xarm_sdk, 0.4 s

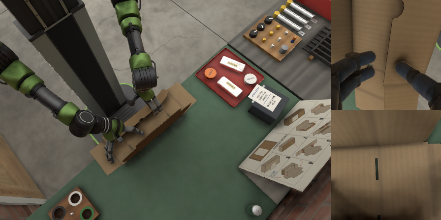R 390 -115 12, 48 -3 -88, -2 -100 3, 126, tips 0 -84 140, 12 82 141, -12 87 139. L 355 75 51, 37 0 -93, -93 2 -37, 26, tips 0 21 145, 12 -22 147, -12 -22 146. Base. Camera 702 -137 989, -30 24 -92, 69 72 -4
right.set_servo_cartesian([389.7, -115.1, 12.0, 178.3, -28.4, -0.2])
right.set_gripper_position(850)
right.move_thumb(0.0, -84.1, 139.8)
right.move_index(11.5, 82.5, 141.3)
right.move_middle(-11.5, 86.5, 139.5)
left.set_servo_cartesian([354.8, 74.8, 51.1, -158.6, 0.2, -90.9])
left.set_gripper_position(174)
left.move_thumb(0.0, 21.3, 144.7)
left.move_index(11.5, -21.7, 146.6)
left.move_middle(-11.5, -21.7, 146.4)
base.move(0.0, 0.0, 0.0)

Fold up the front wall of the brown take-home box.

right.set_servo_cartesian([386.7, -115.7, 6.7, 178.3, -27.9, -0.1])
right.move_thumb(0.0, -81.5, 141.1)
right.move_index(11.5, 81.5, 141.8)
right.move_middle(-11.5, 80.9, 142.4)
left.set_servo_cartesian([352.3, 74.8, 55.4, -156.4, 0.1, -91.3])
left.set_gripper_position(381)
left.move_thumb(0.0, 43.1, 145.4)
left.move_index(11.5, -38.6, 146.6)
left.move_middle(-11.5, -38.9, 146.4)
base.move(0.1, 0.0, 0.0)
